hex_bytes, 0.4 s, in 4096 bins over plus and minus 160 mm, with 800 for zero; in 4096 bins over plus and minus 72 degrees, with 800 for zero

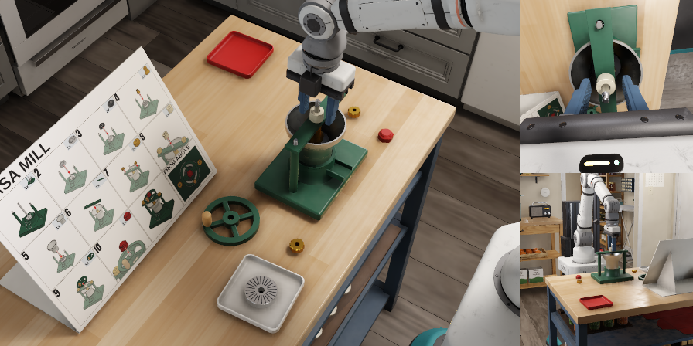R 101 940 929, 0 100 0, 84 0 -55, 44. Base. Camera 1116, 0 77 64, 100 0 0

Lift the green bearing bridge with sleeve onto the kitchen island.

8007FA8888008008009A0800800800
